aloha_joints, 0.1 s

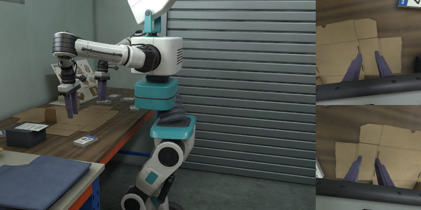R joints 111 47 -124 111 -78 61 -123, 429 -194 78, 1 14 -99, 2 99 14, 40. L joints 104 41 -116 108 -81 64 -118, 436 144 77, 1 -14 -99, 2 99 -14, 40. Torso joints 330. Base. Camera -255 1376 483, 20 -95 -25, -98 -21 3
[1.823, 0.708, -2.020, 1.884, -1.405, 1.114, -2.067, 0.31, 1.935, 0.824, -2.164, 1.935, -1.367, 1.067, -2.138, 0.31, 0.330, 0.000, 0.000, 0.000]

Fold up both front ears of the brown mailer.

[1.827, 0.782, -2.086, 2.056, -1.513, 1.088, -1.953, 0.31, 1.888, 0.935, -2.166, 2.102, -1.516, 1.086, -2.040, 0.31, 0.331, 0.000, 0.000, 0.000]
